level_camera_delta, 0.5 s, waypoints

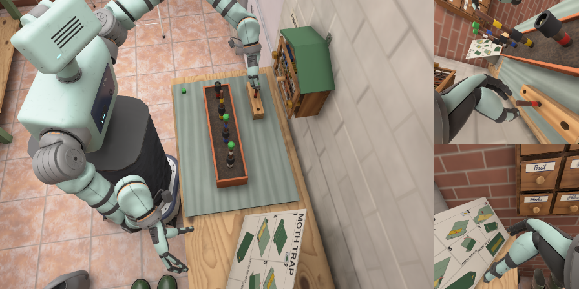R -92 812 102, 74 66 -9, -14 2 -99, 81, tips 13 -10 103, 18 89 104, 3 90 105. L 133 907 709, 34 94 -5, 6 3 100, 28, tips 13 -19 104, 20 -59 105, 6 -60 105. Base. Camera 1857, -2 90 44, 100 2 0

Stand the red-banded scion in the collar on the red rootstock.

R500500500500500500500 L500523499500500500492t500492499i500504500m499504500 B500500500
